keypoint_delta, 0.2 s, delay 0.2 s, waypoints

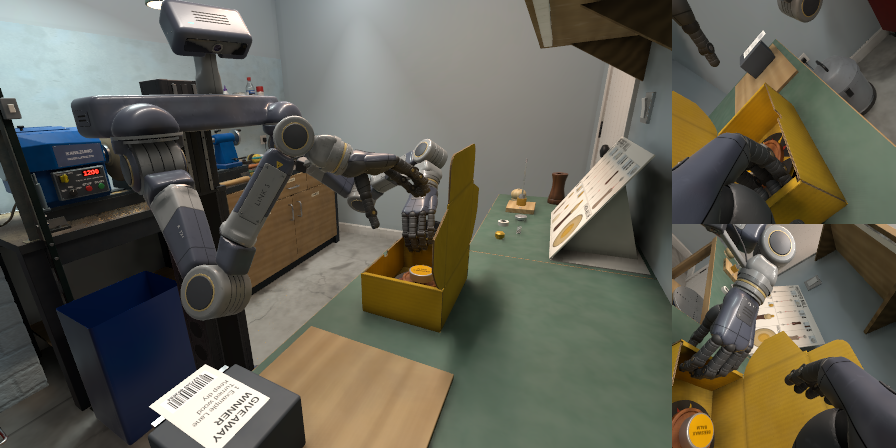R 107 184 632, 48 86 -17, 79 -34 52, 96, tips 15 -12 123, 21 106 124, 4 106 125, -12 106 122, -28 102 104. L 178 320 764, 7 98 -16, 52 10 85, 30, tips 15 -24 125, 21 -69 126, 4 -69 125, -12 -70 122, -28 -72 109. Base. Camera 388, -2 32 95, 100 6 0

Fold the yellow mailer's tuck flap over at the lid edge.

R501494499523492515488502483t500517501i500483501m500488500r500488500l500491505 L500499500491498486509502515t500491500i500507500m500509500r500509500l500509500 B500501500
